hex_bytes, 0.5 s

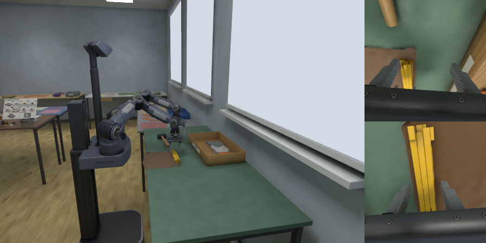R -54 626 1561, 0 100 0, -98 0 -19, 54. L -35 569 1765, 6 94 -34, 98 1 20, 90. Base. Camera 688, 0 25 97, 100 0 0

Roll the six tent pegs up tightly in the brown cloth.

AC68F074C7FD8027E48A070C6218C67F5973801576800800800
